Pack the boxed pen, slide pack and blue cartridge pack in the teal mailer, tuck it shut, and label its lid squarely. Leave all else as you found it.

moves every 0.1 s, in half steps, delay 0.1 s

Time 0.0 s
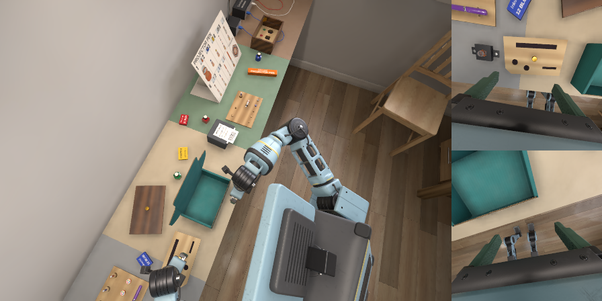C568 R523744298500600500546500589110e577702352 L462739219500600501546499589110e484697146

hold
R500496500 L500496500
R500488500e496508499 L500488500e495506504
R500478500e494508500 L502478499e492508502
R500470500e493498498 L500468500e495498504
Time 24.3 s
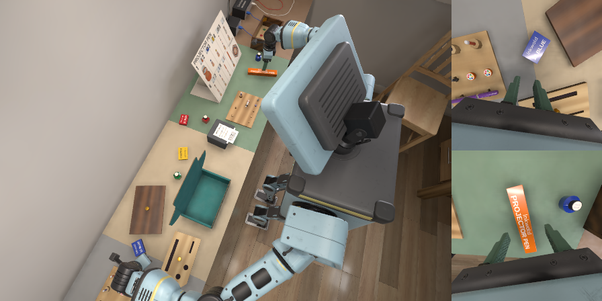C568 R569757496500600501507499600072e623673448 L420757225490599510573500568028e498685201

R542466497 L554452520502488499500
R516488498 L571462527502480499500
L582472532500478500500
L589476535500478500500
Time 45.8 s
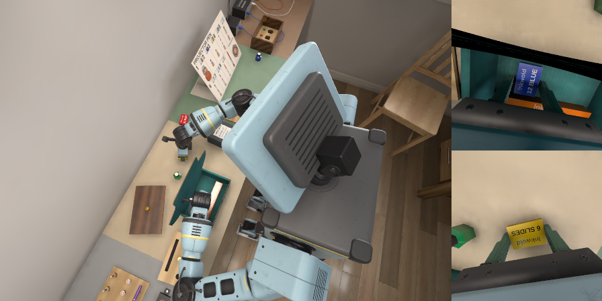C568 R452776354486599498492501600068e527700385 L476773285487599504538501593053e479712206

L504460499
R500492500 L506424498e481470494
R500458500 L506408498e478462496
R501422502 L508408497500502500500e479464498
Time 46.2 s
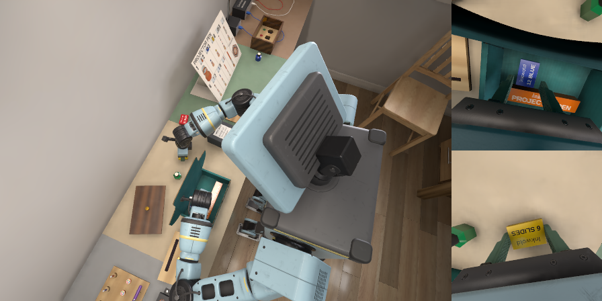C568 R452774354486599498492501600067e527700385 L477762285487599505538501593053e477708205

R505410504 L511422492503510500500
R510420503e501460529 L512438486503520500500
R520428508502502499500e510462535 L514446482503528500500
R536440516502504499500e523470543 L514452482504534502500
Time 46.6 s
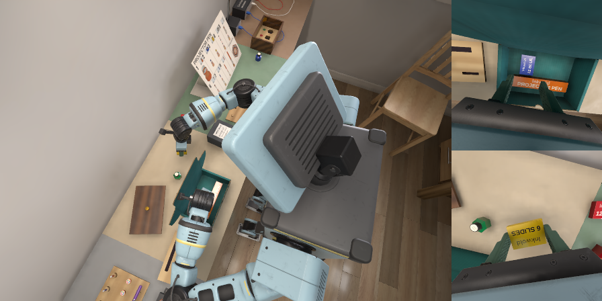C568 R453756355485599498492500600067e528692391 L479745283487599508548499588053e474701203

R557454525500508500500 L510454480504536502500
R575462533499510498500 L505450479506534501500
R586472537499512498500 L498454480504534499500
R590476537499512498500 L490456480504534502500
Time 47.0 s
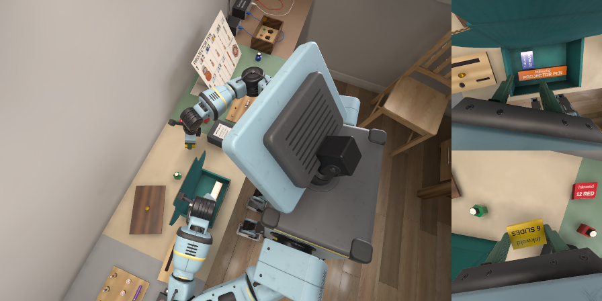C568 R464747360485599500497500600067e536687403 L481736278488598514567497574053e474694196

R588480531499512498500 L484462482504534502500
R584480521499512498500 L483464483504534502500
R580478505500512500500e550486536 L480466482506534501500
R578476489502512499500e537484525 L477466482506536501500
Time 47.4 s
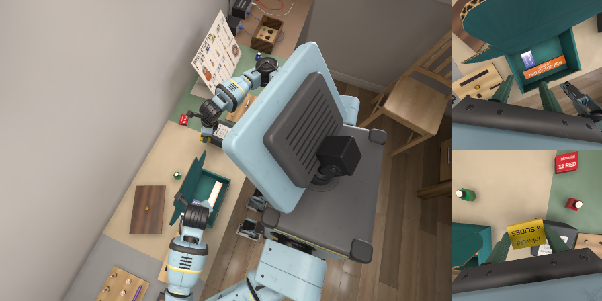C568 R485741366485599501508501600067e551685415 L478726274492597521586496551053e475687188

R571474462500512497500 L474466481504536502500
R558476437499512498500 L473464483504534502500
R538488416499512498500 L473468483506534501500
R517498407499512498500 L473470483506534501500
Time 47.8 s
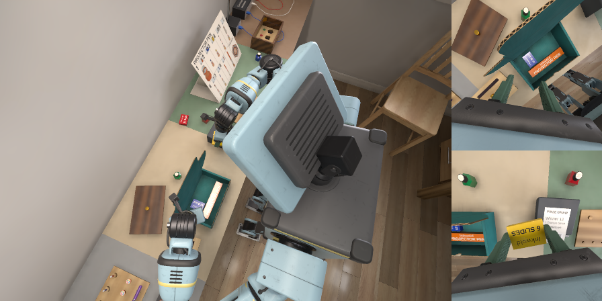C568 R500736356486599502517500599067e554683417 L473718270497596526596496527053e478682181

R501508408500512500500 L472474485504534502500
R490514414500512500500e431520441 L474480487504536502500
R482520412500510500500e431520434 L469482488504536502500
R475526410500510500500e434524424 L464488487506534501500
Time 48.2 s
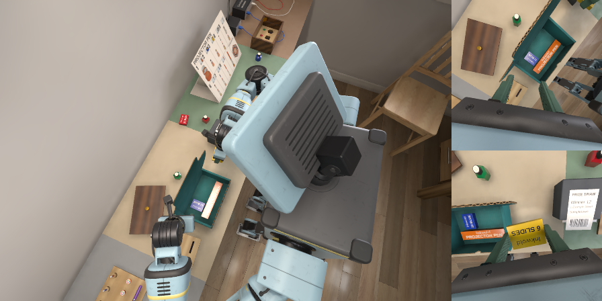C568 R499737336486599504526500597067e540688406 L467713267503595530600497500053e480679177

R471530405498512501500e439528418 L460500489506534501500
R471528405498512501500e447526415 L458514493505534504500
R472526409498510501500e454522415 L462524498505534504500
R475524420498510501500 L466524500504530502500
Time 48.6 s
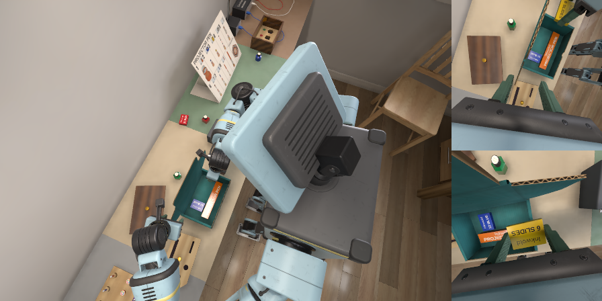C568 R493744316487599505534500594067e526694388 L458714265510594532596499474053e480679177

R483516448 L478516501503520500500
R494506477500502500500 L491508501
L498502501
R500500500 L498500501498500501500
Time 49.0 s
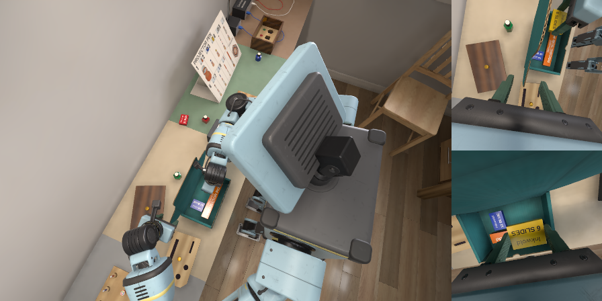C568 R490747306487599505538500592067e521696377 L454717265514594532593500462053e479681179

hold
hold
R484534502
R471566504 L502500499
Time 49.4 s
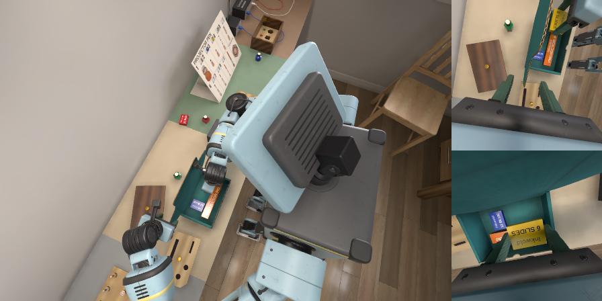C568 R489747306487599505538500593067e521696376 L453717265513594532592500462053e479681180

R476578505
R485572503
R492568503e510524493
R494560502e509518491
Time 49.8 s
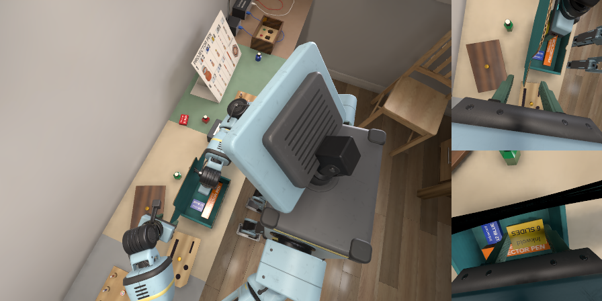C568 R485764307487599505538500592067e523703374 L454717265513594532593500462053e479681179

R496550501
R500538500
R502522499
R500508500
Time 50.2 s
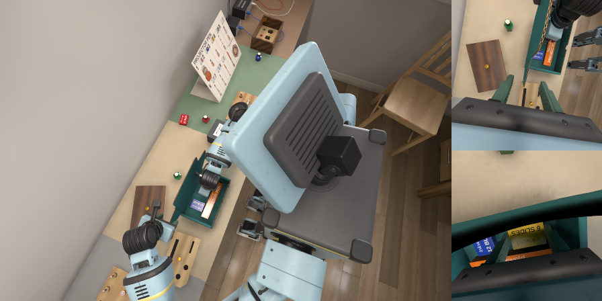C568 R484774307487599505538500593067e525707373 L454717265513594532593500462053e479681179

hold
hold
hold
R500500500500500500512
hold
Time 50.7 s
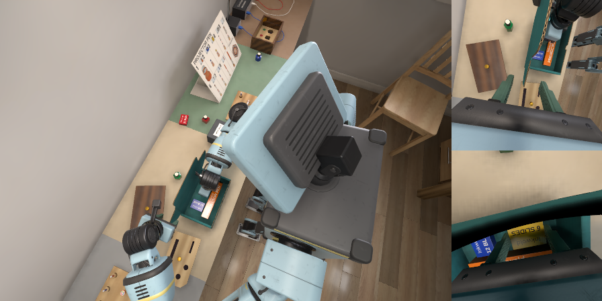C568 R484774307487599505538500593067e525707373 L454717265513594532593500462053e479681179

hold
hold
R502480499
R506442498
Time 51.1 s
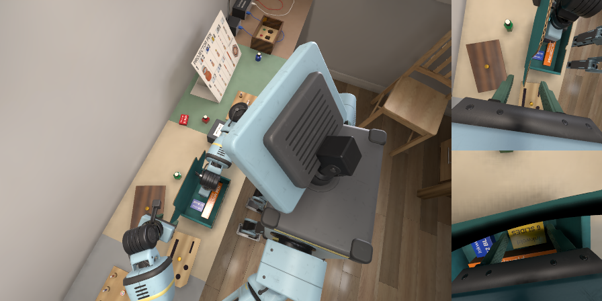C568 R484774307487599505538500593079e525707373 L454717265513594532593500462053e479681179

R508414497
R509406499e481456511
R513414501500494500500e484456516
R519428509500484500500
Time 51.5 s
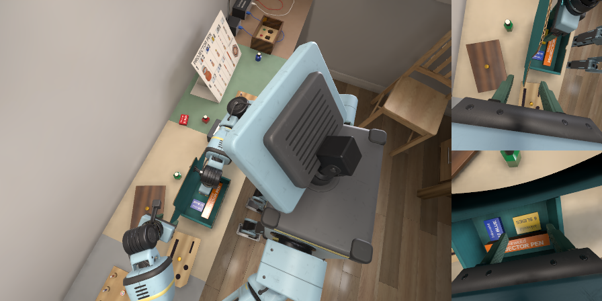C568 R486756307486599505537501593079e522701375 L454717265513594532593500462053e479681179

R522442517498476501500
R525450524498470504500
R528452529498466504500
R529450534500464503500
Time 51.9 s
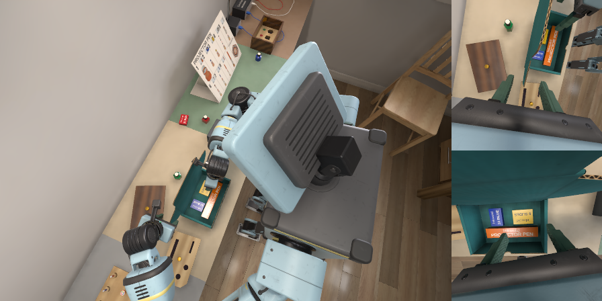C568 R491743311483599501518502598079e523694382 L454717265513594532593500462053e479681179

R524450537499464506500
R520458538498466504500
R516462536498466504500
R514466534498466504500
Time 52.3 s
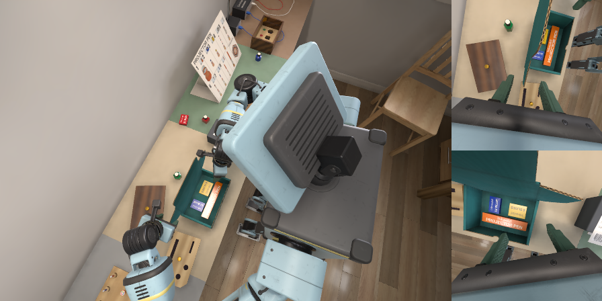C568 R496733319480598494492504600079e528688394 L454717265513594532593500462053e479681179

R513466535500466503500
R512464538500466503500e535468546
R511464539498466504500e539468548
R511464539498466504500
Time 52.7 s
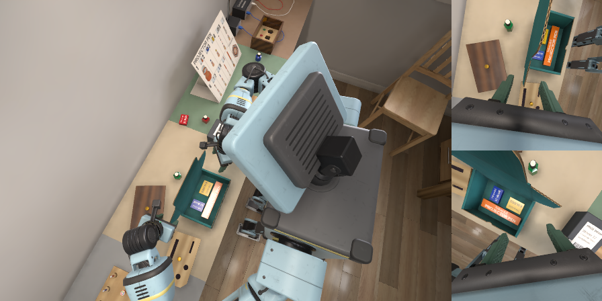C568 R499725327480597488466504594079e535682404 L454717265513594532593500462053e479681179

R508468539498464504500
R504470534499464506500
R499476530499466506500
R494478526498466504500
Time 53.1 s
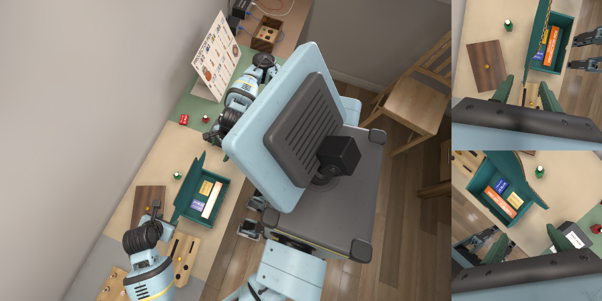C568 R500718335480596481441504581079e544677413 L454717265513594532593500462053e479681179

R486482522498466504500
R475486520498466504500
R464494511498464504500
R452504502499464506500
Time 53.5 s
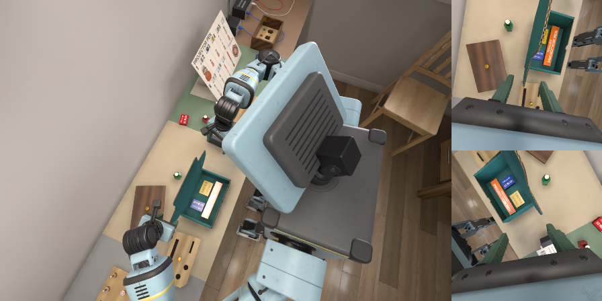C568 R496714340483595474422503563079e549675416 L454717265513594532593500462053e479681179

R447512494499466506500
R447514491498468504500
R458510493498476504500
R478504496500488503500
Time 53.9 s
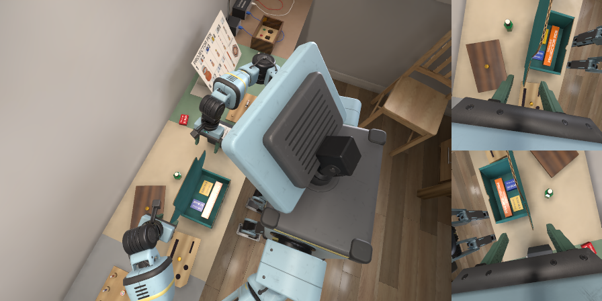C568 R486716339487594469410502543079e544677412 L454717265513594532593500462053e479681179

R493502500501496502500
hold
R500500500
hold
hold
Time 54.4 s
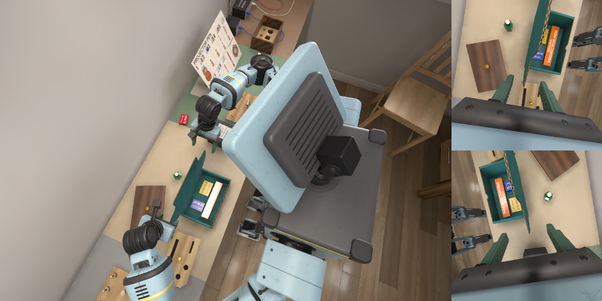C568 R483717338488594469408500538079e542678411 L454717265513594532593500462053e479681179

L498500501
R497500502 L497500502 B498500500
R492500503 L492500503 B496500500
R491500504 L491500504 B494501500
R486498505 L487500506 B492501500
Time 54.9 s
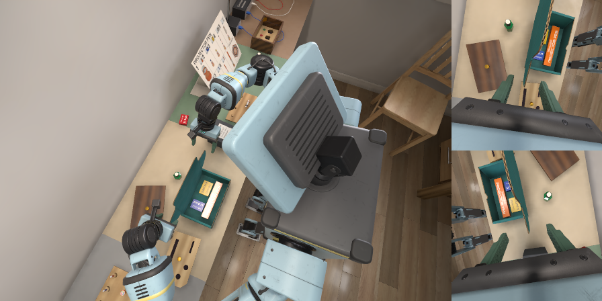C568 R483717339488594469408500538079e543678410 L453717265513594532593500462053e479681180

R483500507 L483500507 B491501500
R480500510 L480500510 B489501500
R477500512e495492496 L478500511 B488501499
R477498512 L477500512 B487501499
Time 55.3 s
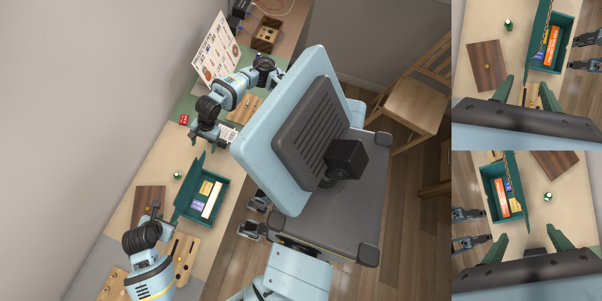C568 R483717338488594469408500538079e545678408 L453717265513594532593500462053e481682181

R475498513500498500500 L475498513 B486502500
R472502513 L473502514 B485502500
R471500511 L472502513 B484502499
R470498514 L472500513 B484501499
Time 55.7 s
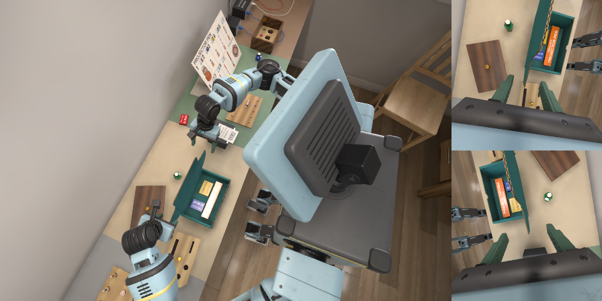C568 R483717338488594468407501537079e549677403 L453717265513594532592500462053e484682183

R472500515 L472498513 B484501500
R473500514 L473500514 B485502500
R472500513 L472502513 B485502500
R471500511 L474500511e488492518 B486501500
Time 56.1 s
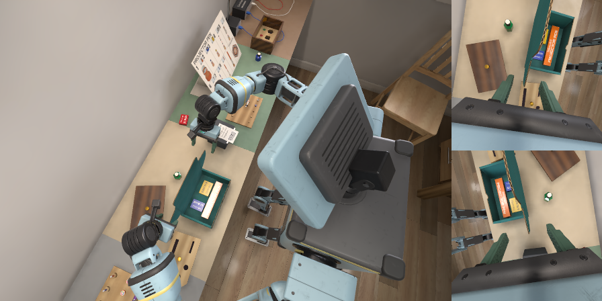C568 R483717338488594468407501538079e553677398 L453717265513594532592500462053e487682185

R475500510 L478500511 B487501500
R479500512 L479498512 B488501499
R480498510 L480500510 B489501499
R483500507 L483500507 B491501500
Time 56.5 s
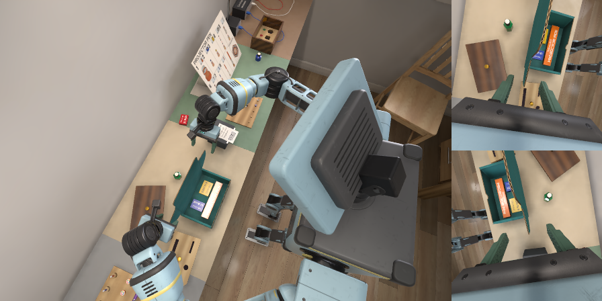C568 R483717338488594469407501538079e556676393 L453717265513594532592500462053e490681186

R486500505 L486500505 B493501500
R489500505 L488500504 B495501500
R494502505 B497501500
L497502502
